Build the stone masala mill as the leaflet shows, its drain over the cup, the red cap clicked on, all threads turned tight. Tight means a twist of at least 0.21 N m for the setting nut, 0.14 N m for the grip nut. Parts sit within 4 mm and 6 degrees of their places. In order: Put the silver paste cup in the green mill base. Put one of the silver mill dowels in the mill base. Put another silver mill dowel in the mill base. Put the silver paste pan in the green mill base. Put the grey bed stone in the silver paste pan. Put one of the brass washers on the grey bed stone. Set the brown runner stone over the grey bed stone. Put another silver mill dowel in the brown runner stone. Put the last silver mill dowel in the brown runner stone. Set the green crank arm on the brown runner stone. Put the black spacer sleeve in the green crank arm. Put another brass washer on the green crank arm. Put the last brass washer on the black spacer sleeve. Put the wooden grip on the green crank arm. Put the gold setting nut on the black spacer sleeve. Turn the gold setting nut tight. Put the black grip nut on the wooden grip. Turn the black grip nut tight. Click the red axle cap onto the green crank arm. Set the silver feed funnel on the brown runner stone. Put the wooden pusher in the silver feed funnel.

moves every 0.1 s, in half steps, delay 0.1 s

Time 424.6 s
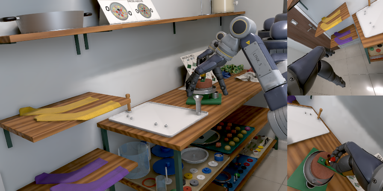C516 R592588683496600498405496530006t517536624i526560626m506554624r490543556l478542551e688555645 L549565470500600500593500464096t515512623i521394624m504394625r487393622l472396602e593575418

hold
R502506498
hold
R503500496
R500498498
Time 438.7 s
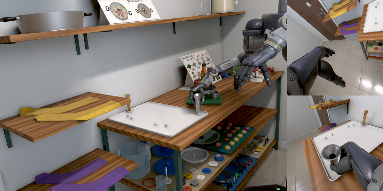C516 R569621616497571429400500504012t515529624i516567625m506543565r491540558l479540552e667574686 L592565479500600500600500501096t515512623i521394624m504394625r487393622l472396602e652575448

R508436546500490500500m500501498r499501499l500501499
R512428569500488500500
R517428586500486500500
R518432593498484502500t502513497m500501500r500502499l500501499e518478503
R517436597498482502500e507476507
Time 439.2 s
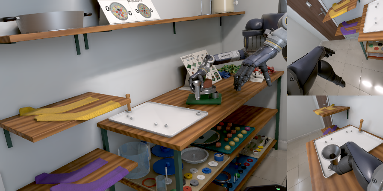C516 R572603633505571430400500494012t515529624i516567625m506544563r490541557l478541551e673567687 L592565479500600500600500501096t515512623i521394624m504394625r487393622l472396602e652575448

R518442601500482500500e496474509
R520448603500484498500e488474512
R519452605498484500500e479472514
R519456607498482500500e473470515
R519462607500482500500e460468517
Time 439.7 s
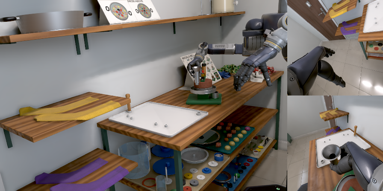C516 R578587665516571431403499476013t515529624i516567625m506545563r490543556l478542551e669560691 L592565479500600500600500501096t515512623i521394624m504394625r487393622l472396602e652575448

R518476603500484498500e454472516
R518492593500486498500e453478514
R514510568500490500500e464490508
R509526538500494500500
R505530517
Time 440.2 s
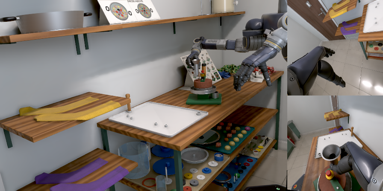C516 R582585685523571433406499466013t515529624i516567625m506545563r490543556l478542551e660556693 L592565480500600500600500501096t515512623i521394624m504394625r487393622l472396602e652575448

R501524504
R502514498502500498500
hold
hold
hold
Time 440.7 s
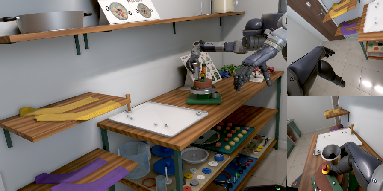C516 R582589686524571434406500466013t515529624i516567625m506545563r490543556l478542551e659557693 L592565480500600500600500501096t515512623i521394624m504394625r487393622l472396602e652575448

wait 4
R502502498502500502500
R502504498
R502502498502500502500
hold
hold
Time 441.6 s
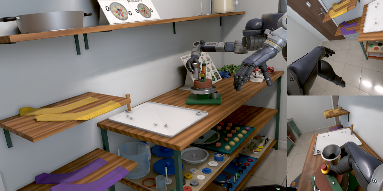C516 R582590686523572435406499466013t515529624i516567625m506545563r490543556l478542551e660558693 L592565480500600500600500501096t515512623i521394624m504394625r487393622l472396602e652575448

R502500500
R502500502500500502500
hold
hold
hold
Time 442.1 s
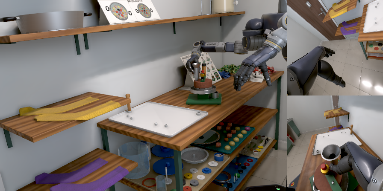C516 R582590687523572435406498466013t515529624i516567625m506545563r490543556l478542551e660558693 L592565480500600500600500501096t515512623i521394624m504394625r487393622l472396602e652575448

R502500498502500500500
R502504498502500498500
R502506498
R502506498
R502504498
hold
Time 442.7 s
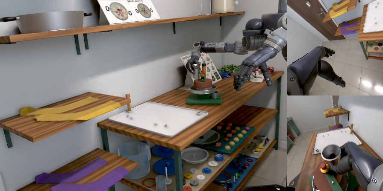C516 R582592687523572435406499466013t515529624i516567625m506545563r490543556l478542551e660559693 L592565480500600500600500501096t515512623i521394624m504394625r487393622l472396602e652575448

hold
hold
R502508498
R502514500
R502510500
hold
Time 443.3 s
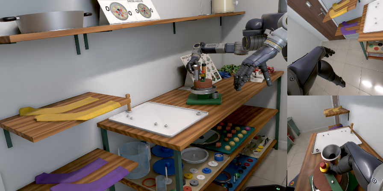C516 R582594687523572435406499466013t515529624i516567625m506545563r490543556l478542551e660560692 L592565480500600500600500501096t515512623i521394624m504394625r487393622l472396602e652575448

hold
hold
Rt501507498i500494498
R502498498500498500500t501500500i500499500
R502498498500500500500t500498500i500501500
Rt500497500i501503500
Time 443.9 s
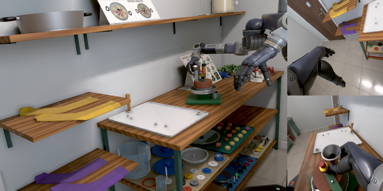C516 R582594687524572435406499465014t516527624i516569625m506545563r490543556l478542551e660560692 L592565480500600500600500501096t515512623i521394624m504394625r487393622l472396602e652575448

Rt500497500i501503500
R500498502
R495492517t500497500i499500500m500499504r500499502l501498502
R490488533m500499507r500497503l501497503
R492490523i499500500m500498507r500498506l500499504e473498503
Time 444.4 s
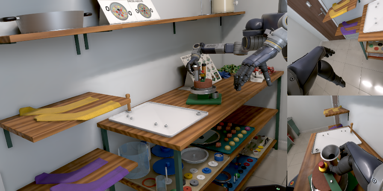C516 R581593690523572435406499466019t515523624i516571625m506544567r490541558l479540552e656559693 L592565479500600500600500501096t515512623i521394624m504394625r487393622l472396602e652575448

Rm500500506r500499504l500499503e485524495
Rm500500504e490540490
R502500498r500500502l500500503e486542487
Rm500500502r500500502l500501503e482540487
Rr500500502e480538486
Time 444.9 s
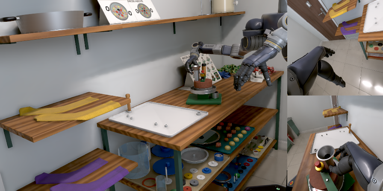C516 R580593691523572435406499466020t515522624i515571625m506543573r490540563l478540557e652568690 L592565480500600500600500501096t515512623i521394624m504394625r487393622l472396602e652575448

Rr500500502l501500502e478536486
R498494510t500496500i500503500r500500502
R488486530r500500502
R470482539500508500500l500499501
R444484528500522500500
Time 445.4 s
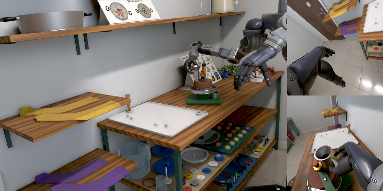C516 R578591696523572435406499467024t515519624i515574625m506544574r490540566l479540559e644568690 L592565480500600500600500501096t515512623i521394624m504394625r487393622l472396602e652575448

R420490506500534500500
R402496478500544500500
R394502458500550500500
R393504450500550500500
R394504446500548500500
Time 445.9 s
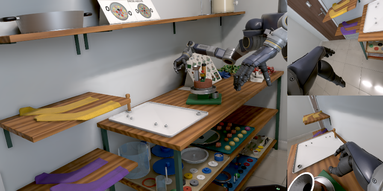C516 R549590691495572431400500507025t515519624i515574625m506544574r490540566l479539560e641574687 L592565480500600500600500501096t515512623i521394624m504394625r487393622l472396602e652575448

R393506442500546502500e487528483
R393508440500546502500e480520486
R395510438500546502500e470514486
R396510436500544502500e458506486
R396510436500544502500e446496484
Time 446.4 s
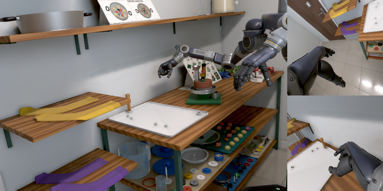C516 R518593676468572438412501547025t515519624i515574625m506544574r490540566l479539560e633578683 L592565479500600500600500501096t515512623i521394624m504394625r487393622l472396602e652575448

R394510436500544502500e433490480
R394512436500542502500
R393514438500542502500
R391514441502542502500
R394514446502540502500e395478428
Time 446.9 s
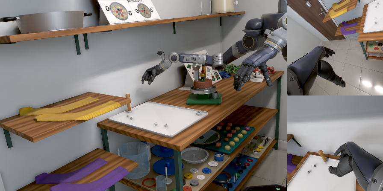C516 R487597661446571455437501577025t515519624i515574625m506544574r490540566l479539560e609575673 L592565479500600500600500501096t515512623i521394624m504394625r487393622l472396602e652575448

R400514455500536502500e399468419
R418514469502528502500e415466419
R440512483502516502500
R465506494
R486502499
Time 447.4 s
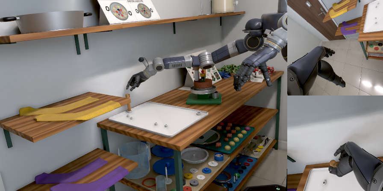C516 R467601654438571467453500588025t515519624i515574625m506544574r490540566l479539560e590567655 L592565479500600500600500501096t515512623i521394624m504394625r487393622l472396602e652575448

hold
hold
hold
R502514500
R502528500
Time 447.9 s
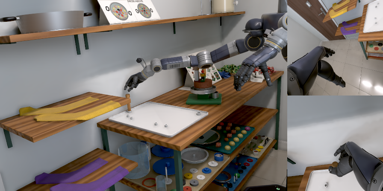C516 R466602654438571467453500588025t515519624i515574625m506544574r490540566l479539560e590568654 L592565479500600500600500501096t515512623i521394624m504394625r487393622l472396602e652575448

R504532501
R504528501
R504526501
R504522501
R504512501
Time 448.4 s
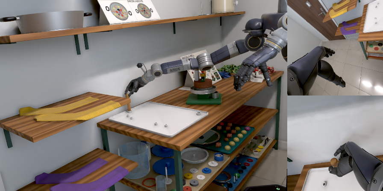C516 R466610654438571467453500588025t515519624i515574625m506544574r490540566l479539560e590570652 L592565479500600500600500501096t515512623i521394624m504394625r487393622l472396602e652575448

hold
R502498500
Rt500505500i500497500
Rt500506500i500496500
Ri500496500
Rt500504500i500496500
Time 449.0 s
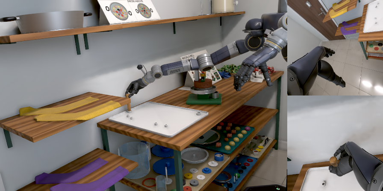C516 R466611654438571467453500588018t515524624i516571625m506544574r490540566l479539560e590571651 L592565479500600500600500501096t515512623i521394624m504394625r487393622l472396602e652575448

Rt500504500i500496500
Rt500504500i500496500
Rt500504500i500496500
Rt499499500i499498500
Rt500503499i500497499r500500499l500500499
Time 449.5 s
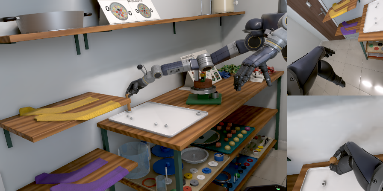C516 R466611654437571467453500588014t515527625i515567626m506544574r490540566l479539560e590571651 L592565479500600500600500501096t515512623i521394624m504394625r487393622l472396602e652575448

Rt501508498i501493498m500500497r500500497l501500498
Rt501512497i502490497l501500497
Rm500500497r500500497
Rm500500497r500500497l501500497
Rm500500497r500500497
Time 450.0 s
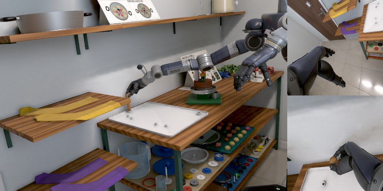C516 R466611654438571467453500588011t515528624i516566625m507544570r490540562l479539556e590571651 L592565479500600500600500501096t515512623i521394624m504394625r487393622l472396602e652575448

Rm500500497r500500497l501501498
Rm500500497r500500497l500500498
hold
Rm500500497r500501498l500500498
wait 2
R504480501i501490498m500501498r499501499l500501499
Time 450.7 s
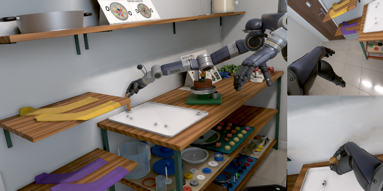C516 R466611654438571467453500588011t515528624i516566625m507544564r491541558l479539552e590571651 L592565479500600500600500501096t515512623i521394624m504394625r487393622l472396602e652575448

R504462501
R504444501
R504430501r500501499l500501499
R502406500e493460517
R508390501500498500500e496452524
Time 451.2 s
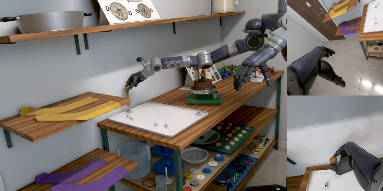C516 R466594654437571467454500589012t515528624i516566625m507545563r490542556l478541551e590565656 L592565479500600500600500501096t515512623i521394624m504394625r487393622l472396602e652575448

R538398505500490500500
R570416507498480500500
R597438512498474500500
R614454513500472500500e584524576
R619462514500470500500e589522569
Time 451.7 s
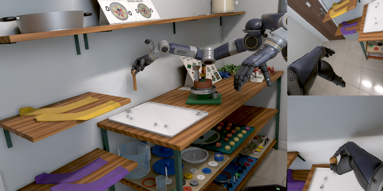C516 R486573656444571457439499579012t515528624i516566625m507545563r490542556l478541551e604565673 L592565479500600500600500501096t515512623i521394624m504394625r487393622l472396602e652575448

R619464514498470500500e588522555
R619464514498472500500e585520544
R621466514498472500500e585516538
R621466514500472500500e582514529
R619464516500472500500e577512522
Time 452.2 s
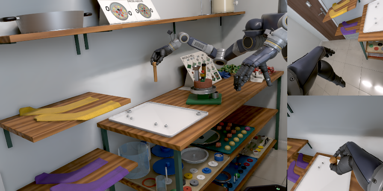C516 R523562659458571444419499559012t515528624i516566625m507545563r490542556l478541551e628571685 L592565479500600500600500501096t515512623i521394624m504394625r487393622l472396602e652575448

R619464518498472498500e574510516
R620466522498472498500e571508511
R618466524498470500500e568506508
R618466524498470500500e562504505
R617464527500470500500e557502502
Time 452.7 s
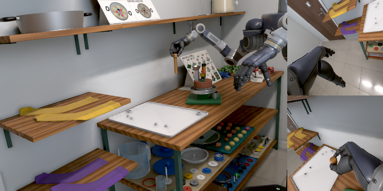C516 R556553665474571435407499537012t515528624i516566625m507545563r490542556l478541551e648573688 L592565479500600500600500501096t515512623i521394624m504394625r487393622l472396602e652575448

R616466531500470500500e551496501
R615466539498468500500e542490504
R607466550498468500500e533478508
R579472567498468500500
R549480578498472500500
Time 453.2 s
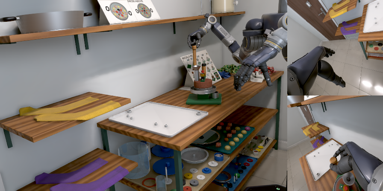C516 R583545679493571430400499509012t515529624i516566625m507545563r490542556l478541551e658569690 L592565479500600500600500501096t515512623i521394624m504394625r487393622l472396602e652575448

R515500564498482500500
R493518539t502511497i501490497r500501500l500501500
R491524519
R499522504
R502514498
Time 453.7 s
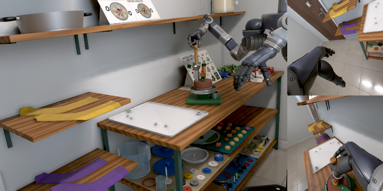C516 R582550686497571429400500504011t516529624i515566625m507545563r490543556l478542551e656567691 L592565480500600500600500501096t515512623i521394624m504394625r487393622l472396602e652575448

hold
hold
R502498500
R502500500
R502508500
R500520500
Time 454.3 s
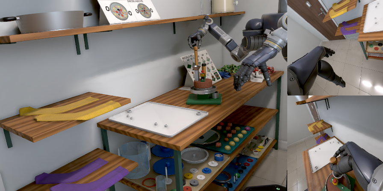C516 R582551686497571429400500504011t516529624i515566625m507545563r490543556l478542551e656568690 L592565480500600500600500501096t515512623i521394624m504394625r487393622l472396602e652575448

R500534500e510518492
R502542500
R504544501
R502546498
R502546498
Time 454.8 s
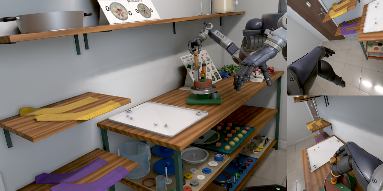C516 R582563687497571429400500504011t516529624i515566625m507545563r490543556l478542551e658575687 L592565480500600500600500501096t515512623i521394624m504394625r487393622l472396602e652575448

R502546498
R502542500
R502538500502500500500
R502530498
R502520498t500510498e507508495
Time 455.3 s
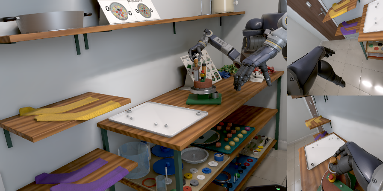C516 R582573687497571430400500504011t516529624i515566625m507545563r490543556l478542551e659582683 L592565480500600500600500501096t515512623i521394624m504394625r487393622l472396602e652575448

R502510498
hold
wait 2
Rt500505499i500495499
Rt499500500i500500501
Rt500499500i500502500
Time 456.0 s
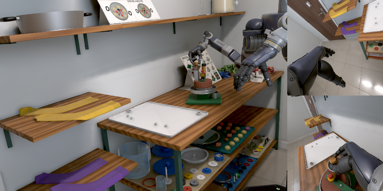C516 R582575687497571430400500504013t516528624i515567626m507545563r490543556l478542551e660582683 L592565479500600500600500501096t515512623i521394624m504394625r487393622l472396602e652575448

Rt500497500i500502500
Rt500496500i500503500
Rt500493500i500506500m500499503r500499502l500499501
Rm500499506r500498504l501498505
R502496500m500500506r500499503l500499503
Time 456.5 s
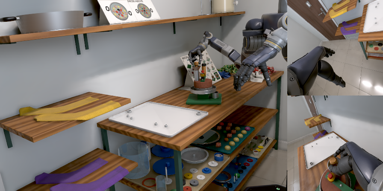C516 R582575687497571430400500504022t515521624i515573626m507544566r490541558l478541553e660582683 L592565480500600500600500501096t515512623i521394624m504394625r487393622l472396602e652575448

R502480500m500500506r500499506l501498503
R503460496m500500505r500499505l501498503
R501452486508500499500m500500504r500499505
R497452473516500499500
R491454448529500499500l500500501e501472514
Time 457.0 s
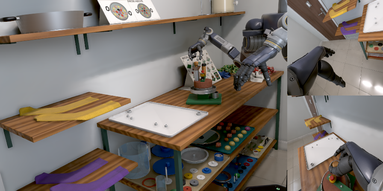C516 R581566684497575434400500504024t515520624i515574625m507544574r490540565l479538557e659578686 L592565480500600500600500501096t515512623i521394624m504394625r487393622l472396602e652575448

R487458424539500499500l500500501e501468516
R484462410545500498500l500500501e491460519
R481466403547500498500l500501501e478448522
R481470401547500498500e465434526
R481476401545500498500l500501501e451424526
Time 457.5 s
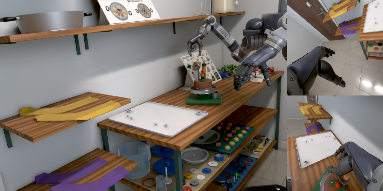C516 R576557661499596471400500504024t515520624i515574625m507544574r490540566l479539559e654564692 L592565479500600500600500501096t515512623i521394624m504394625r487393622l472396602e652575448

R485482414541500499500e446422519
R488490431535500500500e449428511
R493500450522500500500
R496504467512500500500
R499504486506498499500
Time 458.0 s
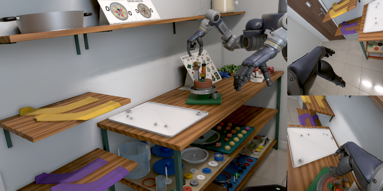C516 R573556645500600500400500504024t515520624i515574625m507544574r490540566l479539560e642548694 L592565479500600500600500501096t515512623i521394624m504394625r487393622l472396602e652575448

hold
hold
hold
hold
hold
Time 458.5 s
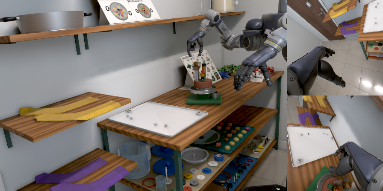C516 R573556645500600500400500503024t515520624i515574625m507544574r490540566l479539560e641547694 L592565479500600500600500501096t515512623i521394624m504394625r487393622l472396602e652575448

hold
hold
hold
hold
hold
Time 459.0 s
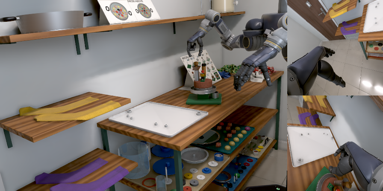C516 R573556645500600500400500503024t515520624i515574625m507544574r490540566l479539560e641548694 L592565479500600500600500501096t515512623i521394624m504394625r487393622l472396602e652575448

done
